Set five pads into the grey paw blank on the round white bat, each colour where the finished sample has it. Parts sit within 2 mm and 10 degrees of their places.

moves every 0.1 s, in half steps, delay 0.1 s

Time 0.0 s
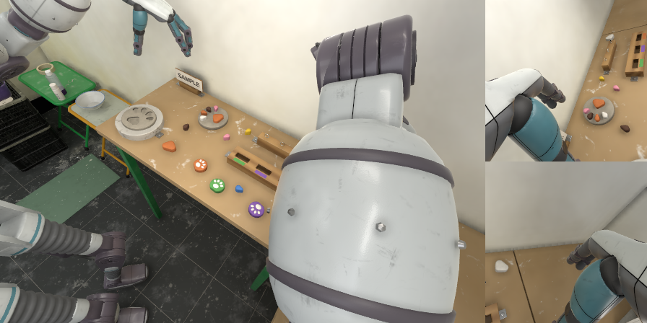C553 R562585315500600500599500516119t521486652i530630654m506630655e507572205 L448591417500600500401500485119t521513652i530370654m506370654e329600409

hold
B496500505
B487499518
B475498535
B464497550
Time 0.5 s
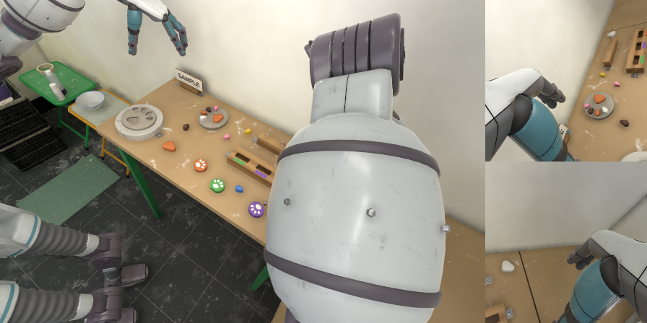C553 R559586321499600500598500520119t521486652i530630654m506630655e507572207 L441591418500600500402500481119t521513652i530370654m506370654e324600407

B456496561
B453496566
B454496565
B459496558
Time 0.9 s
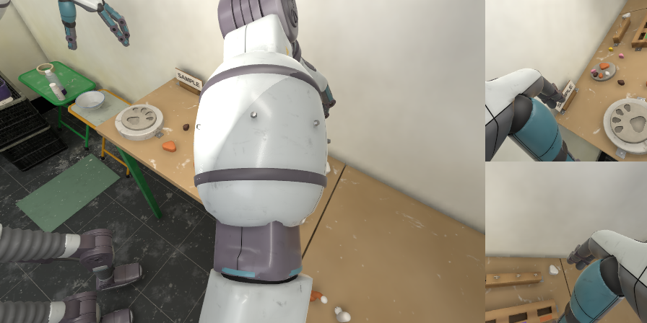C553 R528585348500600500593500538119t521486652i530630654m506630655e501572226 L394591422501600500407501463119t521513652i530370654m506370654e286600390

B467497547
B477498532
B489499515
hold
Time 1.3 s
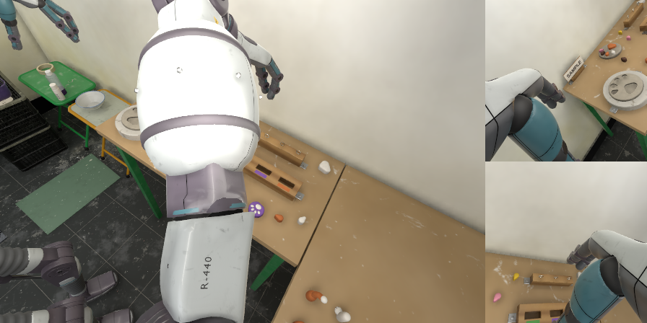C553 R505585361501600500587499549119t521486652i530630654m506630655e493572240 L363590418501600501412501452119t521514652i530370654m506370654e256600371

hold
hold
hold
hold
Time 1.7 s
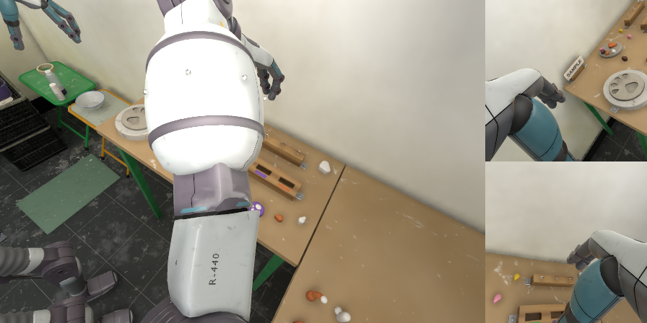C553 R507586362500600500587500549119t521486652i530630654m506630655e493572240 L365591419500600500412500452119t521514652i530370654m506370654e256600370

hold
hold
hold
hold
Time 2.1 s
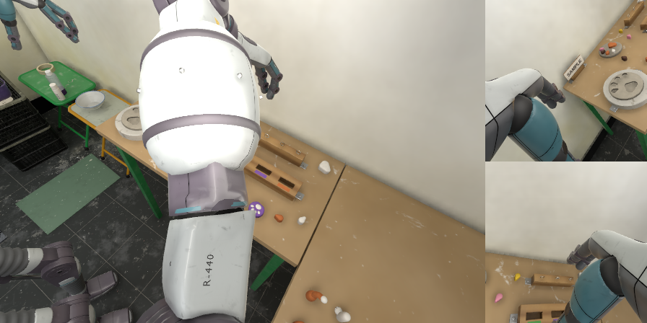C553 R507585362500600500587500549119t521486652i530630654m506630655e493572240 L365591419500600501412500452119t521514652i530370654m506370654e255600370

hold
Li499500500m500504500
Li497500500m500529496
Li494500499m501562475
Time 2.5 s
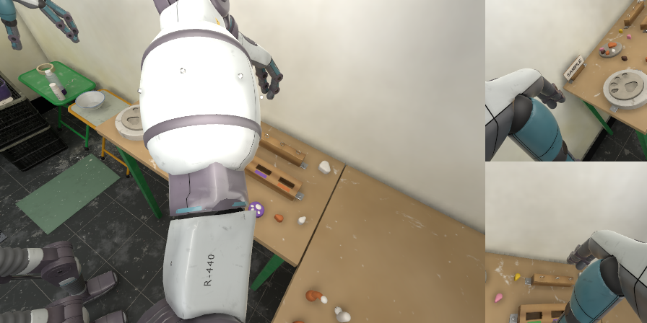C553 R507585362500600500587500549119t521486652i530630654m506630655e493572240 L365591419500600501412500452118t521514652i529370654m506379654e255600370

Li493500499m502563452
Lm502540449
Lm502515469
Lm501504489
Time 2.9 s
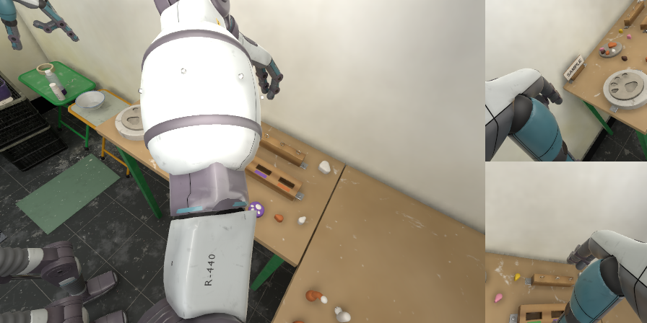C553 R507585362500600500587500549119t521486652i530630654m506630655e493572240 L365591419500600501412500452087t521514652i522371653m508443603e255600370

Lm500502493
hold
hold
hold
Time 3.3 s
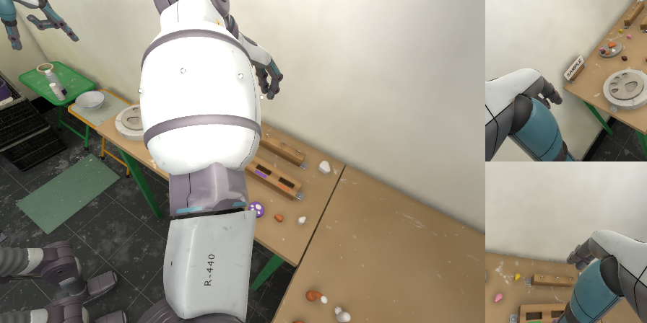C553 R507585362500600500587500549119t521486652i530630654m506630655e493572240 L365591419500600501412500452085t521514652i522371653m508446593e255600370

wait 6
R500498500 L504502500500504500500t500499500i500508502
R502498499 L512506497500510500500t500496501i500512502
R508496493 L531512493500526500500t500493501i500513501
R517498485 L551520488500542500500t500491501i500511500
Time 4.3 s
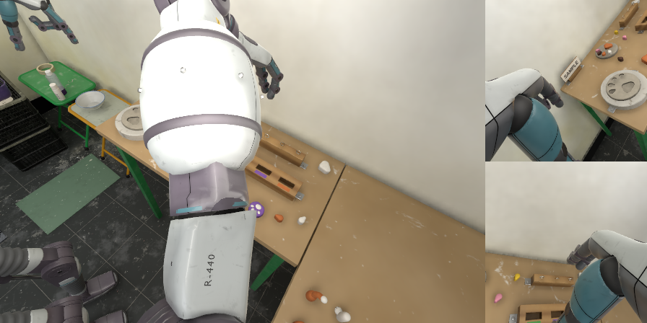C553 R507585361500600500587500549119t521486652i530630654m506630655e493571240 L368592418500600501408500461075t522510653i522383655m508446593e256599373

R535500472 L570526481500558500500t500489500i500510500
R551502457 L585532479499570498500t500489500i500510500
R568500443 L592534478499574498500t500489500i500511500
R577500437e506488433 L591534476499574498500t500490500i500511500e557462594
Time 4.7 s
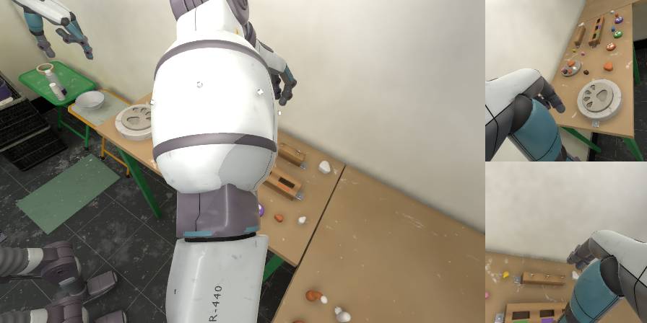C553 R518585353500600500587500549119t521486652i530630654m506630655e494571230 L385599414499600501400499509055t522496653i522396654m508446593e262592390

R574502437e505486434 L584532477499570498500t500489500i500511500
R569500440e500488442 L579530480499566498500t500489500i500511500
R557498452e500492453 L568524485498556497500t500489500i501510500
R545500462e500494465 L553520487498544497500t500489500i500504500e553458561
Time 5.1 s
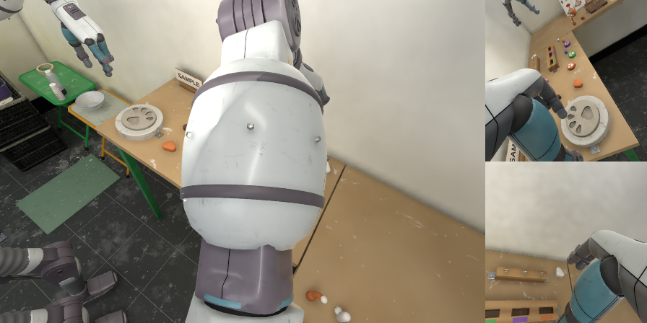C553 R533584340500600500587500549119t521486652i530630654m506630655e494568218 L402605409500600501416499555035t522483653i522409654m508446593e277582409

R537504468 L544518488499536498500t500490500i500504500e542442559
R535494469 L540512490499534498500t500501500i500501500e544436558
R535498469 L540514490499534498500t500499500i500506500m500500498e551460546
R537506468 L540518490499534498500i500501500m501500500e563504527
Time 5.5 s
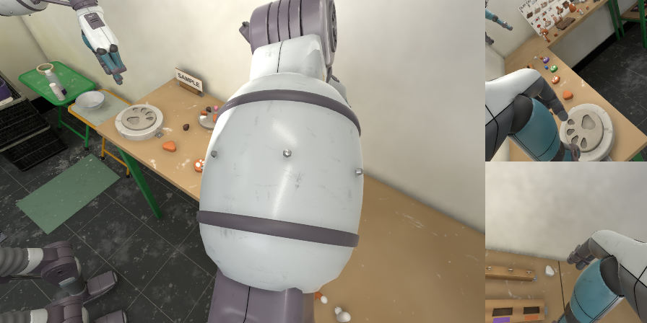C553 R540584334500600500587500549119t521486652i530630654m506630655e494566214 L410608407500600501432499573028t522477653i523412655m508446593e284572419

R538500470 L543516490499534498500t500495500
R537500468 L545518489499536498500t500495500m500500501
R539498465 L547516488500538500500t500498500i500503500
R548498459 L556520485500546500500t500499500i499500500
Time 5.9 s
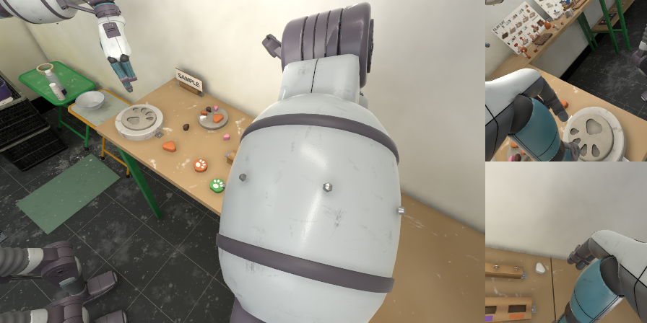C553 R548585328500600500587500549119t521486652i530630654m506630655e494566209 L419612405501600500454500589023t522473653i523413655m509446593e299577423

R559500451 L568524480501554502500t500499500i500501500
R568504443 L578530479501562502500t500498500i500499500
R574502437e497482464 L586532476501570502500
R579500434502498499500 L591534476503574501500
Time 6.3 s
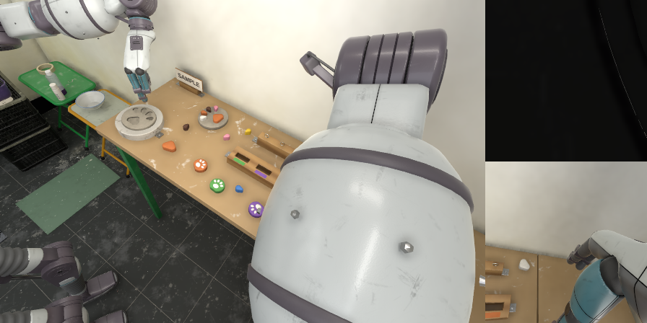C553 R562585317500600500587500549119t521486652i530630654m506630655e494564203 L434618401501600499496501600021t522472653i523414655m508446593e326587422

R579498434 L592534475503574501500
R578500432 L586534476503570501500e641486478
R576500433 L577530477503564501500e619454496
R569498440 L561532484502550499500e589444505
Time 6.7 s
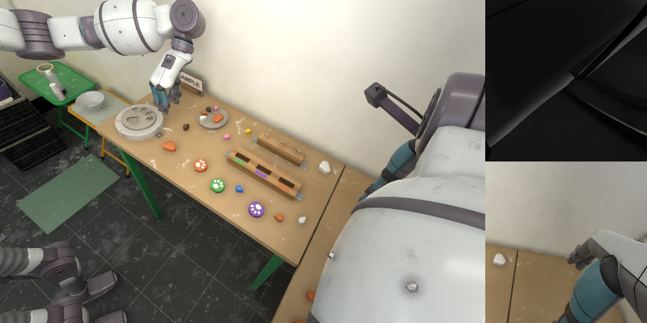C553 R582585300500600500586500550119t521486652i530630654m506630655e493559197 L456626396500600499553501585021t522471653i523414655m508446593e366586418

R554500451 L537542492502532499500e554462505
R537498468 L517540497502516499500e525478503
R520498483 L504530500e508486505
R508496493 L500516500e499490505
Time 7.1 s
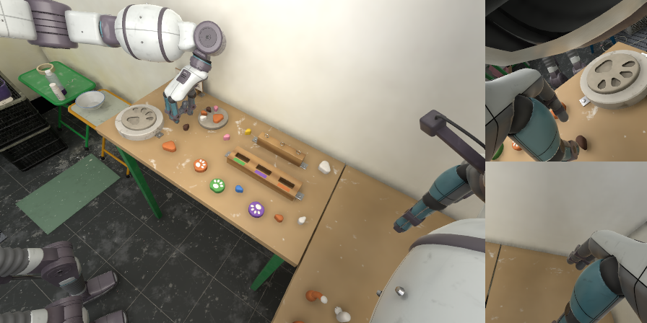C553 R591585293500600501587500550119t521486652i530630654m506630655e494558196 L461635395500600500566500575021t522471653i523414655m508446593e374579419

hold
R500502500500500500500
hold
hold
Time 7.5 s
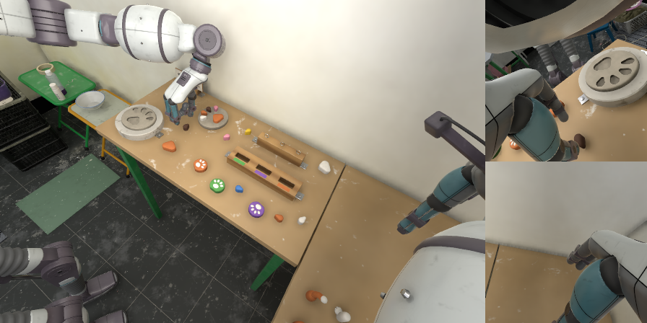C553 R591585292500600501587499550119t521486652i530630654m506630655e494558196 L461635394500600500566500575021t522471653i523414655m508446593e373579419

L503522505e504494502
L507540508500502500500e509486504
L505542504e509482507
L503530501e505480509
